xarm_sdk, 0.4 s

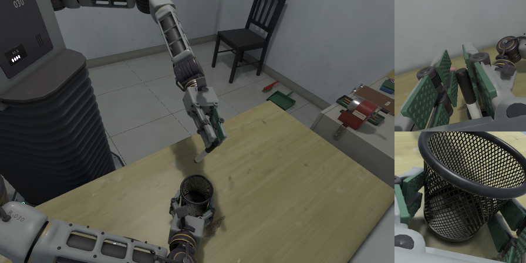R 697 -240 45, 5 92 -39, 100 -6 0, 90. L 716 -169 275, 46 -86 -23, -85 -50 15, 19. Camera 693 -564 681, -4 70 -71, 98 16 10
right.set_servo_cartesian([696.6, -239.6, 45.0, 179.4, -67.3, 87.4])
right.set_gripper_position(682)
left.set_servo_cartesian([716.4, -168.8, 275.0, 146.8, -73.8, -27.3])
left.set_gripper_position(145)

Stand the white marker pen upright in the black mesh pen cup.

right.set_servo_cartesian([696.7, -239.9, 44.9, 179.4, -67.4, 87.4])
right.set_gripper_position(659)
left.set_servo_cartesian([705.6, -236.7, 267.0, 175.0, -87.2, -66.2])
left.set_gripper_position(67)
